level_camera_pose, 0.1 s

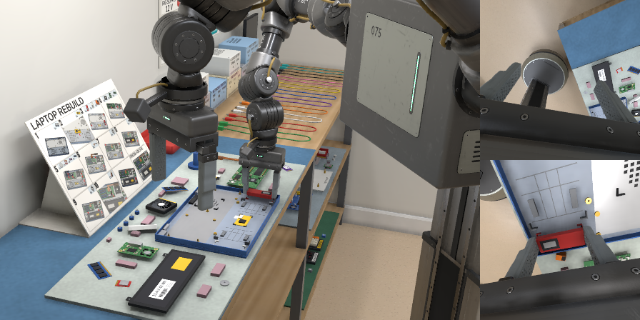R 84 722 1597, 0 100 0, -96 0 29, 67. L -68 395 881, 0 100 0, -62 0 79, 110. Base. Camera 766, 2 37 93, 100 -4 0
R521680649500600500404500529067 L483599470500600500438500579110 B500500500

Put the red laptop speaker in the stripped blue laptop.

R521682649500600500404500528057
